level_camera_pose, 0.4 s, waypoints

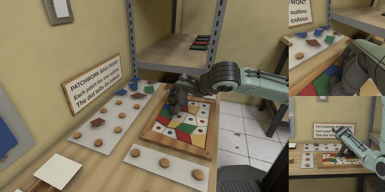R 91 381 525, -48 88 2, 0 -2 100, 27, tips 22 25 128, 22 88 130, 8 53 89, -13 48 79. Base. Camera 384, -2 53 85, 100 4 0
R523595381452588502500498600027t500500500i500500500m500500500r500500500 B500500500

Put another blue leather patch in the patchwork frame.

R522592382452588502501498600029t500498500i500502500r500500501
